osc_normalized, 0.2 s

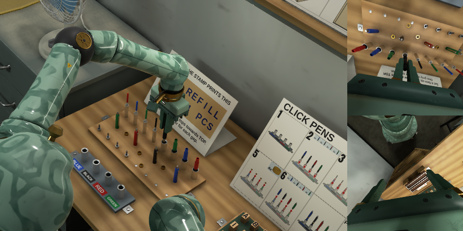R 349 6 243, 0 0 -100, 0 100 0, 110. L 472 559 114, -1 0 -100, -50 86 0, 11. Base. Camera 166 -477 1159, 22 70 -68, 97 -21 10

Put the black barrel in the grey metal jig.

[0.000, 0.000, 0.000, 0.000, 0.000, 0.000, -1.00, -0.232, -0.066, 0.114, 0.010, 0.007, 0.000, 0.86, 0.000, 0.000, 0.000]
